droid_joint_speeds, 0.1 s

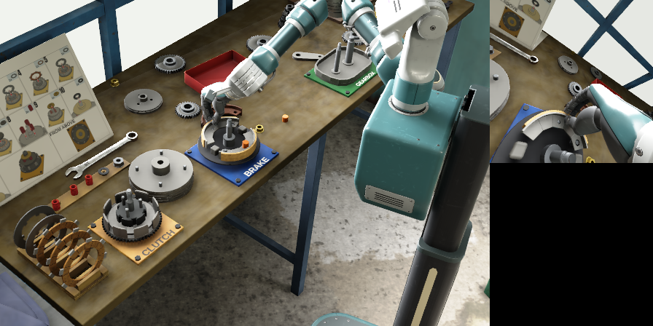R joints 110 38 -123 113 -125 73 -69, 561 -129 923, 5 1 -100, 90 -43 4, 0, tips 15 39 124, 24 54 126, 7 54 125, -10 42 56, -22 42 51. Torso joints 663. Base. Camera -75 1145 2044, 29 -69 -67, -91 -42 3

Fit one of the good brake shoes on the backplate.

[-0.06, -0.02, -0.01, -0.01, -0.06, -0.01, 0.05, 1.00, 0.000, 0.000, 0.000, 0.000, 0.000, 0.000, 0.000, 0.000, 0.000, 0.000, 0.000, 0.000, 0.000, 0.000, 0.000, 0.000, 0.000, 0.000, 0.00]
